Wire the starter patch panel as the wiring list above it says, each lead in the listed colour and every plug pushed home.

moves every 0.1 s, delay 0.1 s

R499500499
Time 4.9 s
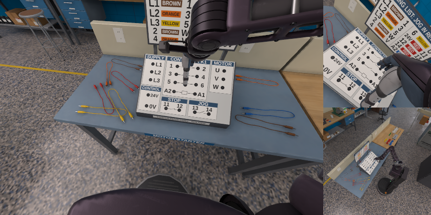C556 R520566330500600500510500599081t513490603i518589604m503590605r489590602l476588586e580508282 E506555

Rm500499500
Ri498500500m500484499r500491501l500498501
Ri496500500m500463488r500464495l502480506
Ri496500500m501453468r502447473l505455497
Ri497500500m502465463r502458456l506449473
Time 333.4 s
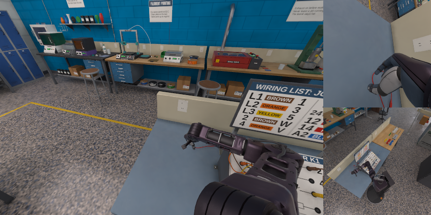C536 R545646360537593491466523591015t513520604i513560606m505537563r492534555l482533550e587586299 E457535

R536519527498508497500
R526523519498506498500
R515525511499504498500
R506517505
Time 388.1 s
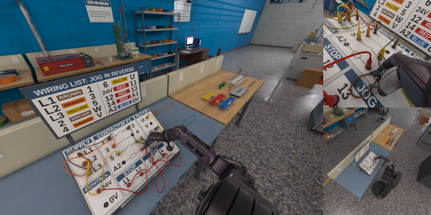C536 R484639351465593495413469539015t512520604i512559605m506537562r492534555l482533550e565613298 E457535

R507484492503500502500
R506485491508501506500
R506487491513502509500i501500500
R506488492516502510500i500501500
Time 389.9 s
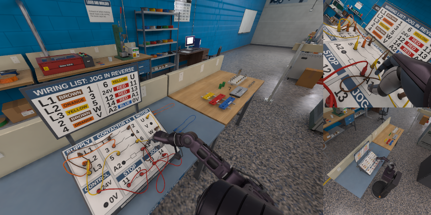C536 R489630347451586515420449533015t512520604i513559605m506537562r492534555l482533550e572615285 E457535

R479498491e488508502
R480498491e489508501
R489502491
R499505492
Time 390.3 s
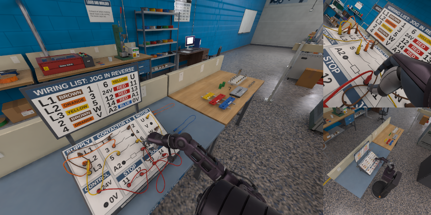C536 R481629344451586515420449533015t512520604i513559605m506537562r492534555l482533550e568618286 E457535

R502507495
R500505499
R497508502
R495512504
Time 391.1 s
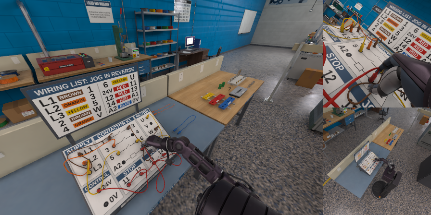C536 R480634345450585516421447532016t512520604i513559605m506537562r492534555l482533550e566620286 E457535

R498508502
R499503500
R498500500i500496501
R497498500
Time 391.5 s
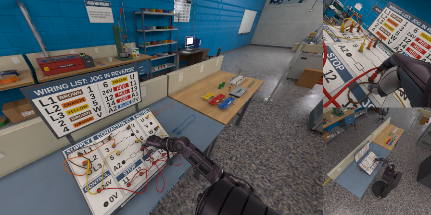C536 R480634344450585516421448532016t512520604i513560606m506537562r492534555l482533550e566620285 E457535

R493495501i500497500
R490493502
R491494502
Ri500502499
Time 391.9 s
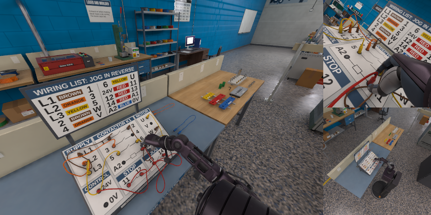C536 R478632344451586515421449533014t512520604i513556606m506537562r492534555l482533550e566620286 E457535

hold
Ri500502500
hold
hold
R504489496
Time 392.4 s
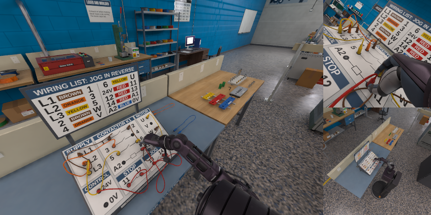C536 R478632344451586515420449533015t512520604i513558605m506537562r492534555l482533550e565620287 E457535

R509478494499500500500
R516468497494503502500
R520465505489505503500
R523467518486507504500e508486514
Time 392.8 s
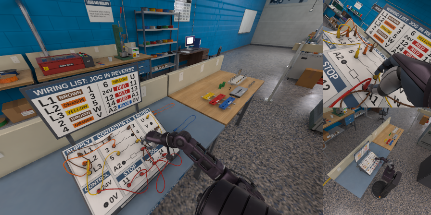C536 R482624343450586513421449535015t512520604i513558606m506537562r492534555l482533550e569617287 E457535

R523473529486507504500
R523476535486507504500
R522477535487507503500
R521478532488507503500
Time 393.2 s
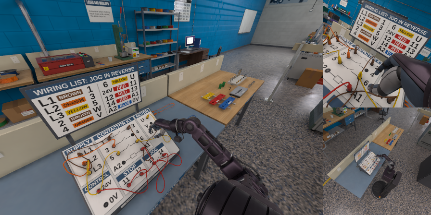C536 R491612353447585501428454552015t512520604i513558606m506537562r492534555l482533550e571611294 E457535

R518482526490506503500
R511489515
R503496505498501500500
hold
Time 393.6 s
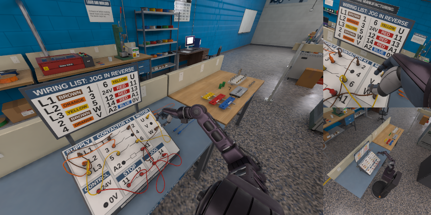C536 R498605363443582494434459563015t512520604i513558606m506537562r492534555l482533550e572605301 E457535

hold
hold
B500499501
B499496502
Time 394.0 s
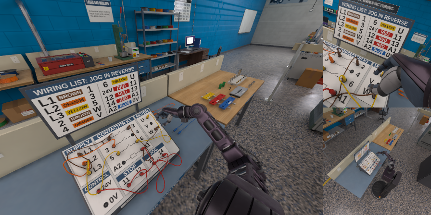C536 R498605364444582494434460564015t512520604i513558606m506537562r492534555l482533550e572604301 E457535

B498490504
B498484507
B497479510
B496474512
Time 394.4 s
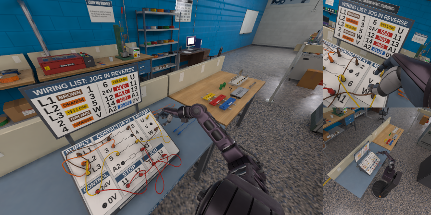C536 R499605364444582494434460563015t512520604i513558606m506537562r492534555l482533550e572604302 E457535

B495469514
B495464516
B495460518
B494455520
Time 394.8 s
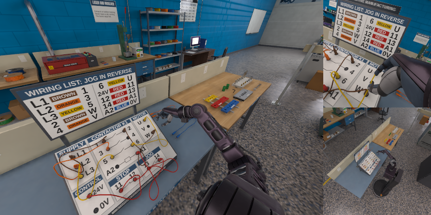C536 R499605364444582494434460564015t512520604i513558606m506537562r492534555l482533550e572604302 E457535

B493451522
B493448523
B493446525
B493442526
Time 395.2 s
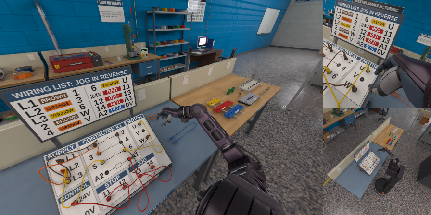C536 R498605364444582494434460564015t512520604i513558606m506537562r492534555l482533550e572604301 E457535

B492440527
B492438528
B492437529
B492434530
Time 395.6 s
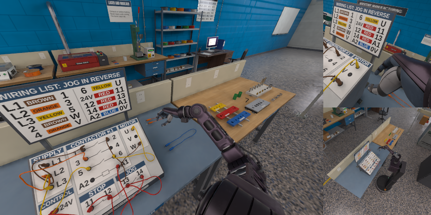C536 R498605364444582494434460564015t512520604i513558606m506537562r492534555l482533550e572604301 E457535

B491434530
B491434529
B491435529
B492435529
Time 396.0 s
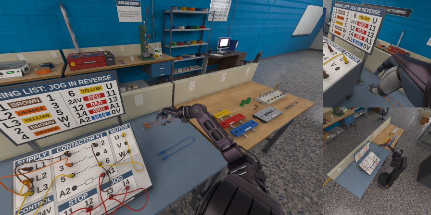C536 R498605364444582494434460564015t512520604i513558606m506537562r492534555l482533550e571604301 E457535

B492438529
B492438528
B492440527
B493443525
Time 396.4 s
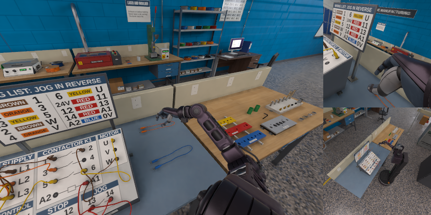C536 R498605364444582494434460564015t512520604i513558606m506537562r492534555l482533550e572604301 E457535

B493445525
B493449523
B493452522
B494457520
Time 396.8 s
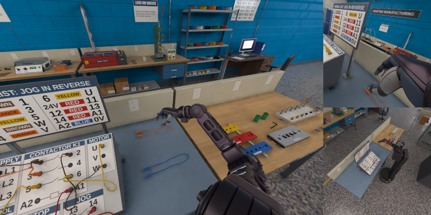C536 R498605363444582494434460564015t512520604i513558606m506537562r492534555l482533550e572604301 E457535

B495462518
B495466515
B496470513
B496475511
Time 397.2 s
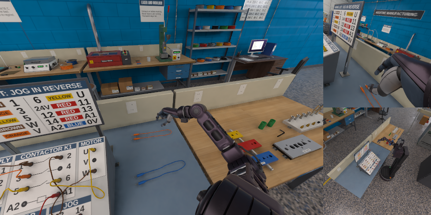C536 R498605363444582494434460564015t512520604i513558606m506537562r492534555l482533550e571604301 E457535

B497481509
B498486506
B499491504
hold
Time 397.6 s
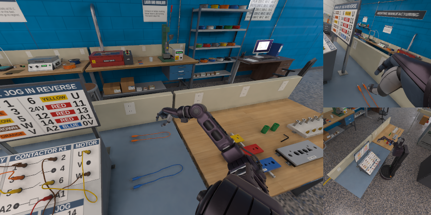C536 R498605363444582494434460564015t512520604i513558606m506537562r492534555l482533550e571604301 E457535

hold
hold
R485503504498502500500
R470509510495505501500
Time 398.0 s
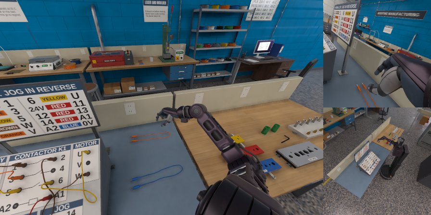C536 R498605363444582494434460563015t512520604i513558606m506537562r492534555l482533550e572604301 E457535

R458516515492509501500
R454522517490512501500
R454529516489513502500
R458537515488514502500
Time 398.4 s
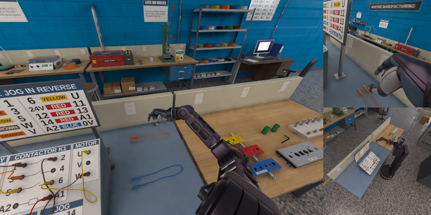C536 R484611369442581491442466574015t512520604i513558606m506537562r492534555l482533550e563605307 E457535

R463544513488514502500
R468547512488514502500
R471551510488515501500
R474552509488515501500
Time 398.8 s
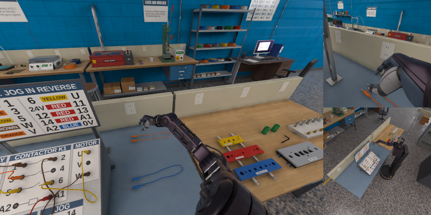C536 R469627374438578489457479588015t512520604i513558606m506537562r492534555l482533550e548613309 E457535

R476553508488515501500
R480550506489514501500
R486544504491511501500
R492535502494507501500
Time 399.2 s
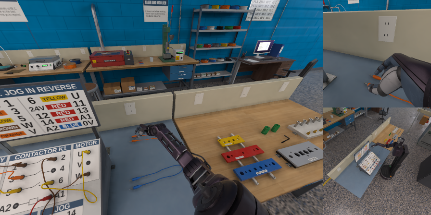C536 R459648378435575488476495597015t512520604i513558606m506537562r492534555l482533550e533619306 E457535

R496520500497504500500
R498507499
hold
hold
